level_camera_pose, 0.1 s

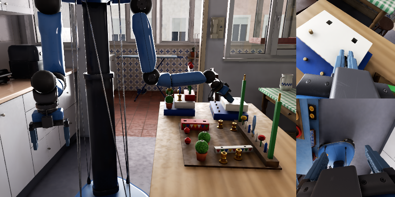R -340 376 751, 0 100 0, -96 0 -27, 94. L 489 388 1343, 70 67 26, 37 -2 -93, 10. Base. Camera 495, 0 27 96, 100 0 0
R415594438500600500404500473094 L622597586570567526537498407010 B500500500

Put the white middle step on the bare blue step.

L622599585571565527537499407000
